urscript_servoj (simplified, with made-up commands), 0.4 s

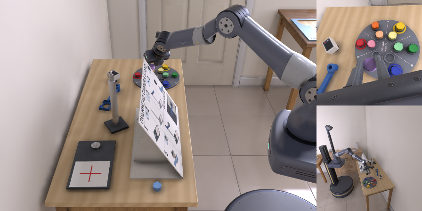R joints 19 72 41 152 -34 46, 758 -301 132, 44 -43 -79, -72 -70 -2, 28. Torso joints 518. Base. Camera 263 974 898, 27 -75 -60, -94 -34 0
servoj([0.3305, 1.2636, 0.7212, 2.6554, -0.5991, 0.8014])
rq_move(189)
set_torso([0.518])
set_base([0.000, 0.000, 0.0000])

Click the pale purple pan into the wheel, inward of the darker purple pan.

servoj([0.3633, 1.3957, 0.6478, 2.6308, -0.5064, 0.7883])
rq_move(255)
set_base([0.000, 0.000, 0.0001])
